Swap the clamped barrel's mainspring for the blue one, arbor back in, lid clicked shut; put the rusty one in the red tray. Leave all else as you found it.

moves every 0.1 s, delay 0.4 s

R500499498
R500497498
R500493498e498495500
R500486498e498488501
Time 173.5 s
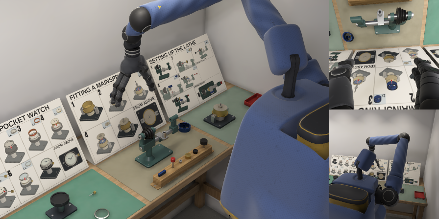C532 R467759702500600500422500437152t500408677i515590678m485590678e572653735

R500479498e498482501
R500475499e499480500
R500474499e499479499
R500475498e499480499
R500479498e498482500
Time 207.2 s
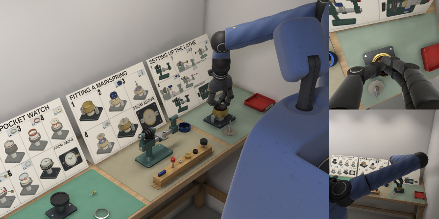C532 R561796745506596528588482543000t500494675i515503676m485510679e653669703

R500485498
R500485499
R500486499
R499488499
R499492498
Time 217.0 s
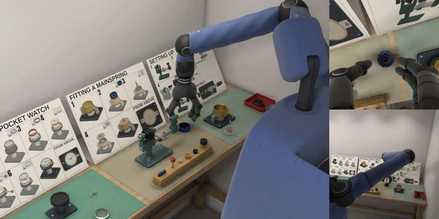C532 R520801724500600500590500544064t500456677i515542678m485542678e619674706

R501513499
R500510499
R499506498
R500502498
hold
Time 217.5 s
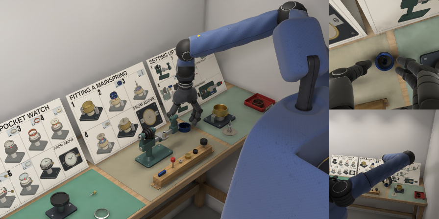C532 R521808724500600500590500544064t500456677i515542678m485542678e619678707

Rt500505500i500496500m500496500
Rt500512500i500488500m500488500
Rt500512500i500488500m500488500
Rt500502500i500499500m500499500
Rt500504498i500498499m500498499
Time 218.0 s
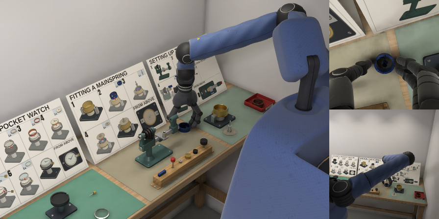C532 R521810725500600500590500544064t500456677i515542678m485542678e619680707

Rt500509497i500494498m500495498
Rt500511497i500492498m500492498
R500496498t500512497i500490498m500490498
R500493498
R500489499i500490498
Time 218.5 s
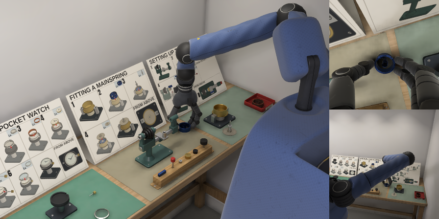C532 R521810725500600500590500544050t500463677i515536678m485536678e619680707

R500485499t500512497
R500479498e500489498
R500472499
R504465501
R512462504
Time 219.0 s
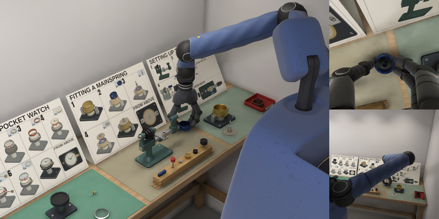C532 R521807725500600500590500544049t500464676i515535678m485535678e620678707

R522465509
R533470515
R540481518e534494498
R543489519e535498498
R544495519e535502498
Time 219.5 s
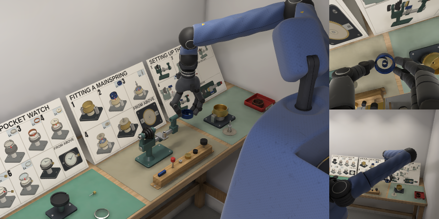C532 R526790727500600500590500544049t500464676i515535678m485535678e627668705

R544497520e534502497
R540500518
R534503515
R525507510
R516511506
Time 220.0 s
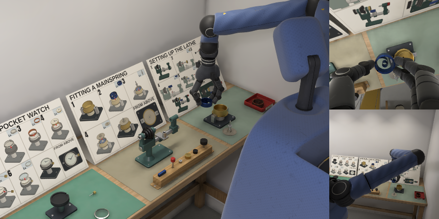C532 R549785738500600500590500544049t500464676i515535678m485535678e648667703

R508511502
R503508500
hold
hold
hold
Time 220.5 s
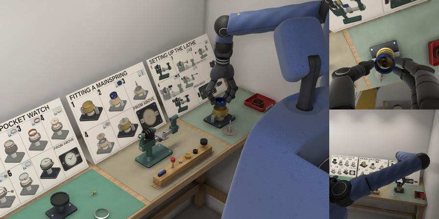C532 R562790744500600500590500544049t500464676i515535678m485535678e657670703

hold
hold
hold
hold
R499500499
R499501499
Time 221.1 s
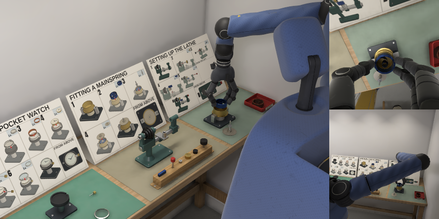C532 R562791744500600500590500544049t500464676i515535678m485535678e657671703

R499502499
R500502498
R500503498
R500503498
R500503498
R500503498
R500503499
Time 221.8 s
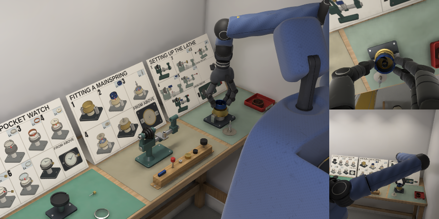C532 R561793744500600500590500544049t500464676i515535678m485535678e656672703

R500502499t500509498i500492498m500493498
R500500499t500503500i500497500m500498500
Rt500499500i500501500m500501500
Rt500498500i500502500m500502500
Rt500497500i500503500m500503500
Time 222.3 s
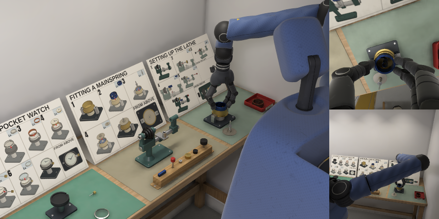C532 R561795744500600500590500544048t500464676i515535678m485535678e656673703

Ri500503500m500503500
Ri500502500
Rt500499500
Rt500499500
R500497498
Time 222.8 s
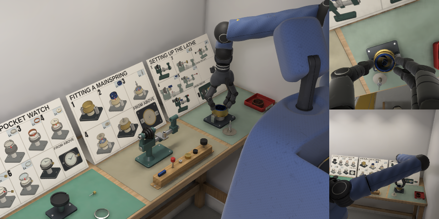C532 R561796744500600500590500544054t500461677i515538678m485538678e656673704

R500495498t500499500
R500493498
R500493498
hold
hold
hold
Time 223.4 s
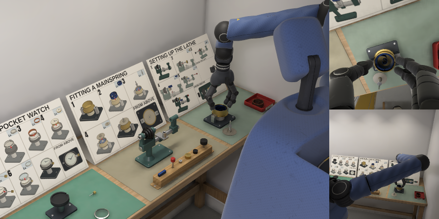C532 R561794744500600500590500544057t500459677i515539678m485539678e656673703

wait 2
R500495498t500508500i500491500m500492500
R500491496500500499500t500512500i500488500m500488500
R503490488500500497500t500512500i500488500m500488500e494492499
R506491479500500494500t500512500i500488500m500488500e492490499
R508493470500500490500t500512500i500488500m500488500
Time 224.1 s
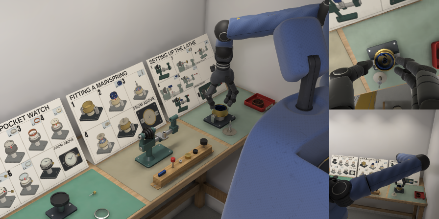C532 R562794744500600500590500544057t500459677i515539678m485539678e656672703

R510496464499501487500t500503499i500497499m500497499
R510499463499501485500t500502500i500497500m500497500e468487501
R511500464498501485500t500502499i500498499m500498499e462480499
R509502468498500488500t500507498i500494499m500494499e466482498
R507504474499500491500t500500501i500499500m500500501e473487498
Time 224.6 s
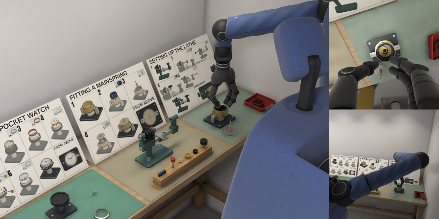C532 R565790734511599500589490544019t500479677i515520678m485520678e651667703

R505506483t500503499i500497499m500498499e479491498
R502505491499501497500t500500501i500500501m500499501e484495499
R502503496t500502499i500498499m500498499
R500501498500500499500t500506498i500495499m500495499
Rt500501500i500499500m500499500
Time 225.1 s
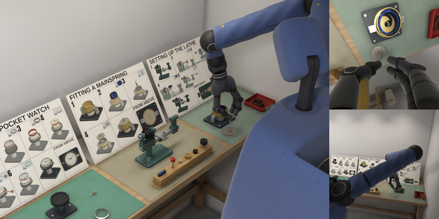C532 R570792719530595498586474543012t500482675i515517677m485517677e638659702

Rt500503500i500498500m500497500
Rt500496502i500503501m500502501
R500498499m500502501
hold
hold
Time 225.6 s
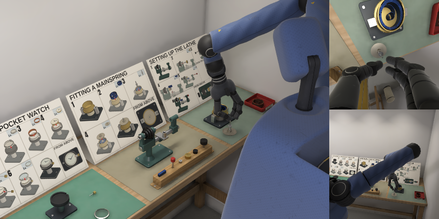C532 R570794717533594498586471543006t500486675i515514677m485514677e634657701

R500500498
R500502498
R500506499
R500509499
R500510499
R500509498
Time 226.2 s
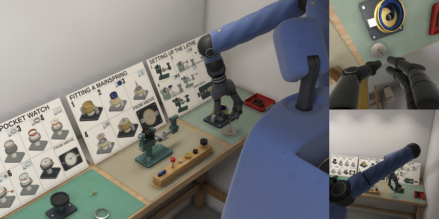C532 R570794717533594498586471543012t500482676i515516678m485516678e634658702

R501507498
R500504498
hold
hold
Rt500504500i500497500m500496500
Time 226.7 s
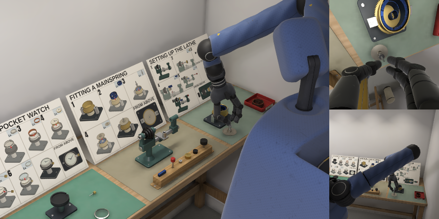C532 R570799717533594497586471543012t500482677i515516678m485516678e633661703

Rt500505500i500496500m500495500
Rt500505500i500496500m500495500
Rt500505500i500496500m500494500
Rt500505500i500496500m500495500
Rt500504500i500496500
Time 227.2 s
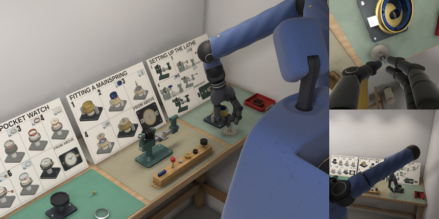C532 R570800717533594498586471543006t500485677i515514678m485513678e633661703

Rt500501500i500499500m500499500
Rt500502499i500499499m500498499
Rt500505497i500496498m500496498
hold
Rt500505498m500496499
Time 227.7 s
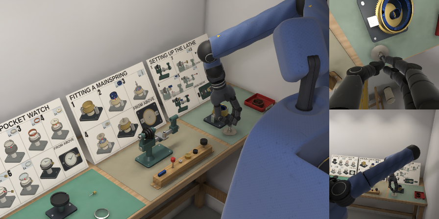C532 R570800717533594498586471543000t500491677i515510678m485507678e633661703

hold
Rt500504499m500497499
R500496499
R500493499
R500490498i500495499
R500488498
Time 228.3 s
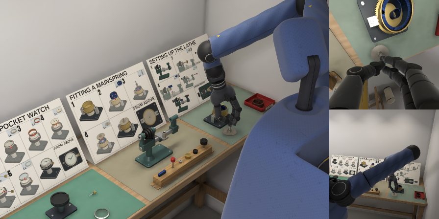C532 R570800717533594498586471543000t500492676i515510678m485505678e633661703

R500486499m500497499
R500483499t500505498
R500477498e502488496
R499472500
R496472507i500495498
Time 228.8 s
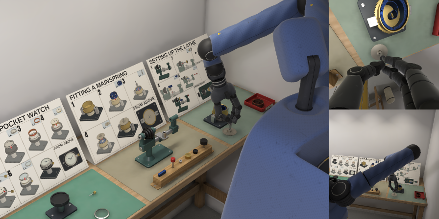C532 R571796717533595498586471543000t500492676i515509678m485505678e634659702

R493476516
R490484527
R487491534
R487496535
R488498530e477504501
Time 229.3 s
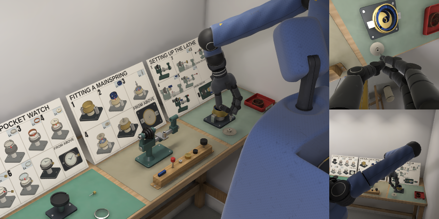C532 R570784720532595498586472543000t500492676i515509678m485505678e635652699

R491499524e480504501
R493500518e484505501
R496502511
R498503505
R499501501
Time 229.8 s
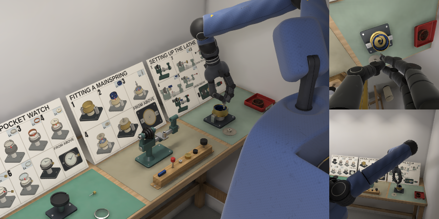C532 R563781737533594497586472543000t500492676i515509678m485505678e625653700

hold
hold
hold
hold
hold
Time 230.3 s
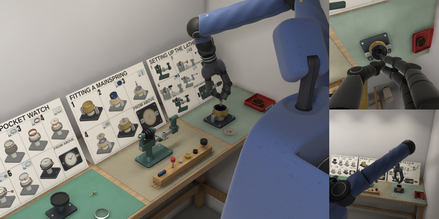C532 R562783742533594497586472543000t500492676i515509678m485505678e622654700

hold
R499501499
R499503499
R500505499
R500506499
R500506499
R500506498
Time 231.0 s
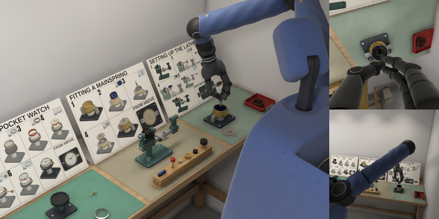C532 R562784742533594497586471543000t500492676i515509678m485505678e622654700

R500505498
R500504498
R499504499
R499503499
R500501498
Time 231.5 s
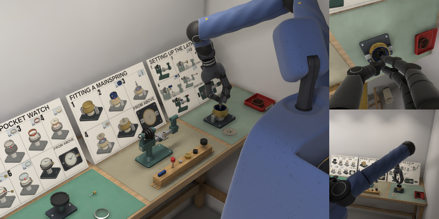C532 R562787742533594497586471543000t500492676i515509678m485505678e621656701

hold
hold
hold
R500500499
R500502499
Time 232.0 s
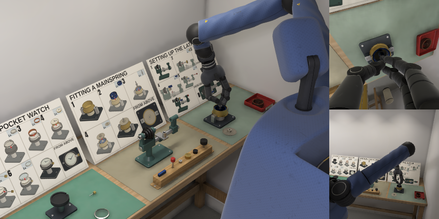C532 R562790742533594497586471543000t500492676i515509678m485505678e621658701

R500502498
R500502498
R500502498
R500502498
R500502498
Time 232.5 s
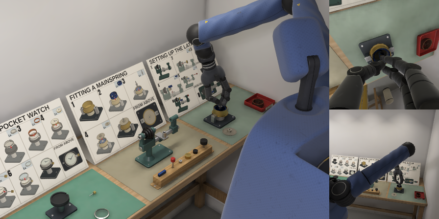C532 R562791742533594497586471543000t500492676i515509678m485505678e621659702

R500501499
R500500499
hold
hold
Rt500503499i500496498
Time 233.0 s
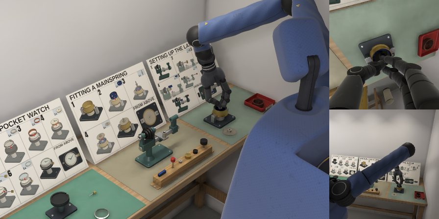C532 R562793742533594497586471543000t500492676i515509678m485505678e620660702

Rt500501500i500499500m500499500
Rt500499500i500501500m500501500
Rt500498500i500502500m500502500
Rt500497500i500503500m500504500
Rt500496500i500504500m500505500
Rt500492500i500507500m500509500
Rt500494500i500504500
hold
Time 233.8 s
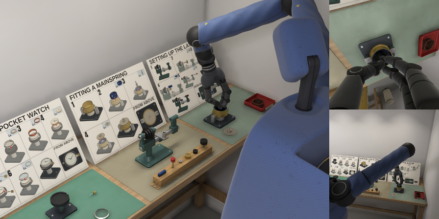C532 R562793742533594498586471543000t500491677i515510678m485506678e620660702

hold
Rm500501500
R499496498
R499493498
R500488498
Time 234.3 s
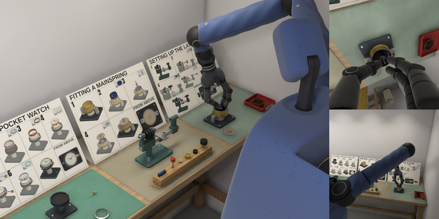C532 R562793742533594498586471543011t500483677i515516678m485516678e620660702

R501485498t500496500i500504500m500504500
R502483494500500501500t500487500i500512500m500513500
R504485488500500502500t500481500i500518500m500519500
R508490478500500505500i500515500
R512495469501500509500e548498499
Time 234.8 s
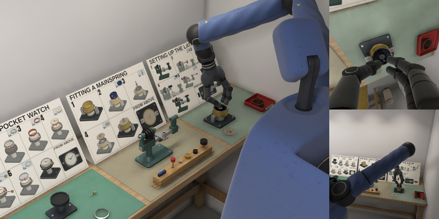C532 R562789742533595498586472543013t500482677i515517678m485517678e621658701

R516500462501499513500t500498500
R517507458500499515500
R514520465500500515500
R509529476500500513500e555544502
R504533487500500509500e540547504
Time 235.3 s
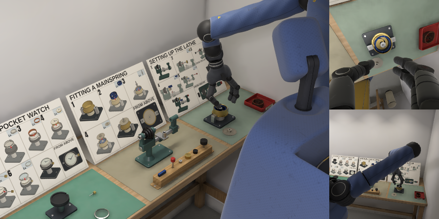C532 R566786730520598500588482543050t500463677i515535678m485535678e643655700

R502530494500500506500e524543504
R500521498
R500513498
R500505498
hold
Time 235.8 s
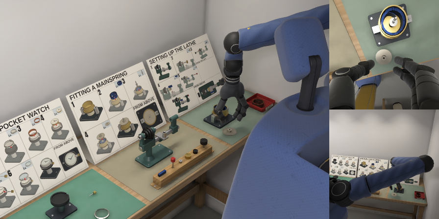C532 R570800719501600500590499544050t500463677i515536678m485536678e668674701

hold
hold
hold
hold
R500500498
